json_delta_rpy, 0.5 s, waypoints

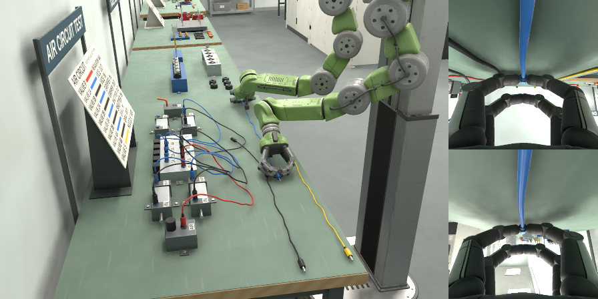R 381 -560 21, 3 -82 -57, 100 4 0, 8, tips 18 -12 130, 18 12 130, -18 5 129, -18 -5 129. L 383 202 20, 2 82 -57, -100 2 -1, 8, tips 19 11 130, 18 -12 130, -18 -6 131, -18 5 132. Base. Camera 688 1385 709, -10 -89 -44, -99 13 -4

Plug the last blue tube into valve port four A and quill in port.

{"right": {"position": {"x": -0.3, "y": 1.5, "z": 13.9}, "grip": 0.00, "thumb": {"thumb_x": 0.4, "thumb_y": 7.9, "thumb_z": -5.0}, "index": {"index_x": 0.0, "index_y": -14.1, "index_z": -8.0}, "middle": {"middle_x": 0.0, "middle_y": -12.0, "middle_z": -6.8}, "ring": {"ring_x": 0.0, "ring_y": 11.0, "ring_z": -5.9}}, "left": {"position": {"x": 0.2, "y": -1.3, "z": 13.3}, "rotation": {"roll": 0.1, "pitch": 0.0, "yaw": 0.0}, "grip": 0.00, "thumb": {"thumb_x": -0.5, "thumb_y": -8.4, "thumb_z": -4.1}, "index": {"index_x": 0.0, "index_y": 12.8, "index_z": -7.0}, "middle": {"middle_x": 0.0, "middle_y": 15.2, "middle_z": -9.6}, "ring": {"ring_x": 0.0, "ring_y": -16.3, "ring_z": -10.8}}, "base": {"forward": 0.1, "left": -0.1, "turn_left": 0.0}}
